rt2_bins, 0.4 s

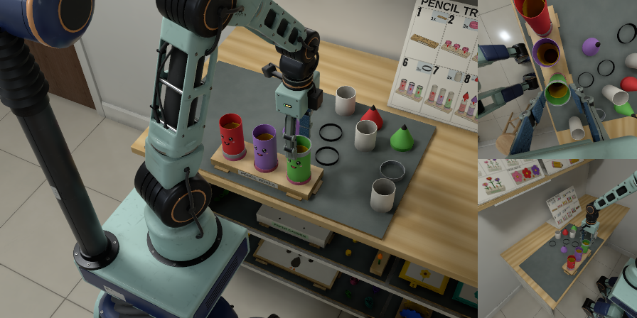R 382 -74 153, 0 0 -100, 100 1 0, 58. Base. Camera -486 -511 1189, 55 38 -74, 50 -86 -8

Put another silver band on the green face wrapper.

0 128 128 95 128 128 128 154 128 128 128
